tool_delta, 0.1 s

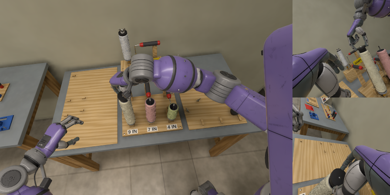R -130 523 359, -2 100 -1, -83 -1 56, 29, tips 14 16 125, 15 74 125, 7 45 63, -10 43 56. L -299 549 214, 31 81 50, -20 57 -79, 51, tips 15 -14 124, 24 -80 125, 6 -79 125, -10 -40 66. Base. Camera 861, -5 84 55, 100 6 0

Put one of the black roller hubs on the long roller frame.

R502502511500500500485t502513498i501488498m500500500r500500500 L500500500t500500500r500500500 B500500500
